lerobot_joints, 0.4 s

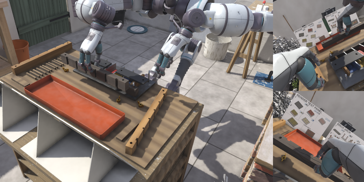R joints 127 26 -76 91 58 -87 61, 873 1 977, -1 0 -100, 100 1 -1, 22, tips 22 37 153, 30 79 154, 6 80 154. L joints -17 110 65 123 79 -64 59, 684 279 988, -1 -15 -99, -100 0 1, 49, tips 21 -23 153, 30 -93 155, 6 -92 154. Torso joints 272. Base. Camera 1564 713 1571, -67 -44 -60, -58 81 4
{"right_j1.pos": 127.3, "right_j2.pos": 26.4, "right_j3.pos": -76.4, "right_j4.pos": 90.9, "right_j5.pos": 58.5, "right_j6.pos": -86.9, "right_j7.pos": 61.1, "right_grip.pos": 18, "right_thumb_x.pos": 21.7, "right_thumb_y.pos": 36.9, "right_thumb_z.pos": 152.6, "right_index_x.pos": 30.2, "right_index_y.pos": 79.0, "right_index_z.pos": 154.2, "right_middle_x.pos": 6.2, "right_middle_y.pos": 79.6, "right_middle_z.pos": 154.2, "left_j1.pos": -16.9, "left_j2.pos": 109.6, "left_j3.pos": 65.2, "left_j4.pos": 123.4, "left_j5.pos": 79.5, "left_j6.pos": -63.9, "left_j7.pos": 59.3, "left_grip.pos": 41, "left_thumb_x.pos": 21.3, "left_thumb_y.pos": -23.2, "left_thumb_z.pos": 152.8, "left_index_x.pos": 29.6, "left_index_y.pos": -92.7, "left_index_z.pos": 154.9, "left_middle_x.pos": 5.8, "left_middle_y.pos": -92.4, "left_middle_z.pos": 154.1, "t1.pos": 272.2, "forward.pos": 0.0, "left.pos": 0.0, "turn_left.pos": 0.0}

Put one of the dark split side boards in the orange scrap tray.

{"right_j1.pos": 126.0, "right_j2.pos": 20.3, "right_j3.pos": -77.5, "right_j4.pos": 73.9, "right_j5.pos": 56.7, "right_j6.pos": -78.7, "right_j7.pos": 52.6, "right_grip.pos": 6, "right_thumb_x.pos": 24.5, "right_thumb_y.pos": 64.2, "right_thumb_z.pos": 143.4, "right_index_x.pos": 29.5, "right_index_y.pos": 59.7, "right_index_z.pos": 147.4, "right_middle_x.pos": 6.5, "right_middle_y.pos": 69.2, "right_middle_z.pos": 150.2, "left_j1.pos": -16.8, "left_j2.pos": 113.5, "left_j3.pos": 64.2, "left_j4.pos": 119.8, "left_j5.pos": 76.8, "left_j6.pos": -66.7, "left_j7.pos": 57.0, "left_grip.pos": 42, "left_thumb_x.pos": 21.3, "left_thumb_y.pos": -23.3, "left_thumb_z.pos": 153.3, "left_index_x.pos": 30.1, "left_index_y.pos": -92.5, "left_index_z.pos": 154.9, "left_middle_x.pos": 5.8, "left_middle_y.pos": -92.2, "left_middle_z.pos": 154.2, "t1.pos": 273.8, "forward.pos": 0.1, "left.pos": 0.0, "turn_left.pos": 0.0}
